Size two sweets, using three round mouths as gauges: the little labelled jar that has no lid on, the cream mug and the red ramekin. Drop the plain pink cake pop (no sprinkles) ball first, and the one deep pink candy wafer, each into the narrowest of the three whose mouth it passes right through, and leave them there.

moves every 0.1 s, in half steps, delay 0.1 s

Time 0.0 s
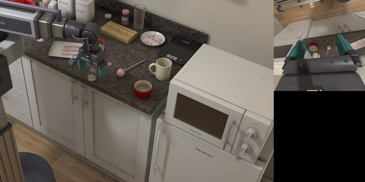C542 R465771578500600500415500553094e441722585

hold
B500505500
B500518500
B500534500
B500546500
B500548500
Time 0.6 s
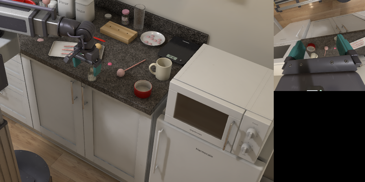C542 R457771583500600500415500553094e435722588

B500542500
B500528500
B500511500
hold
hold
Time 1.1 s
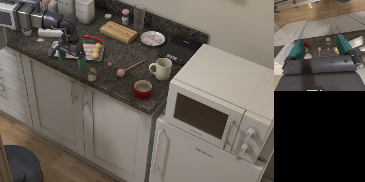C542 R443770592500600500415500553094e419722598

hold
hold
hold
hold
R512500510503516497468
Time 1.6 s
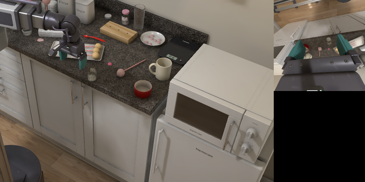C542 R444771592500600500415500553094e420722598

R525500521506534494500
R542498534512556489500
R554498542517572486500
R556496549523580488500
R557494552526582490500
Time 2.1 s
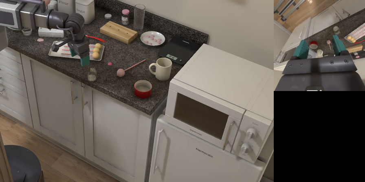C542 R453770599509599507444499583068e423722600

R556492554528582492500
R555490551531580495500
R553488552534580498500
R552488554536578499500
R550486554537578501500
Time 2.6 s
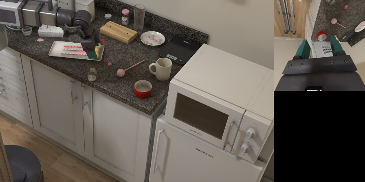C542 R466768612523595521509477597062e430722605

R549486556541576504500
R548484555544574508500
R546482554545574510500
R544480554546574513500
R544480554548570515500
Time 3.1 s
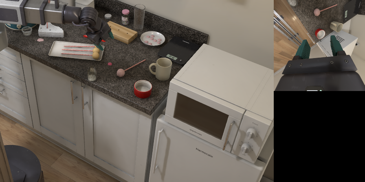C542 R478765625535587534565451558062e436722611

R542478553549568518500
R542478553550568520500
R538476552552566523500
R537476554553564523500
R536476551555562526500
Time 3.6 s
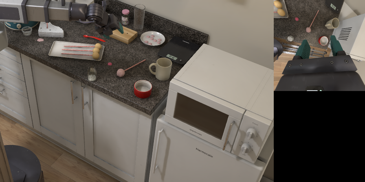C542 R488760638544578545589455490062e441722616

R534476551554558528500
R532476546550552526500
R527478540545546523500
R519484531536536520500
R514488521525524514500
